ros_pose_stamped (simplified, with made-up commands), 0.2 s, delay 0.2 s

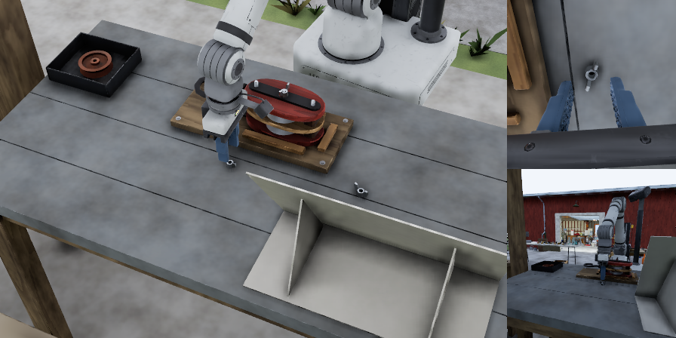R 582 -17 873, 0 0 -100, 99 15 0, 37. Base. Camera 1413 615 1932, -56 -39 -73, -53 84 -4
pose: {position: {x: 0.5822, y: -0.0166, z: 0.8726}, orientation: {x: 0.651, y: 0.759, z: -0.001, w: 0.001}}
gripper: {position: 0.0375}
base: {forward: 0.0000, left: 0.0000, turn_left: 0.000}

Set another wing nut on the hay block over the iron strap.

pose: {position: {x: 0.5819, y: -0.0167, z: 0.8702}, orientation: {x: 0.644, y: 0.765, z: -0.001, w: 0.001}}
base: {forward: -0.0002, left: 0.0000, turn_left: 0.000}
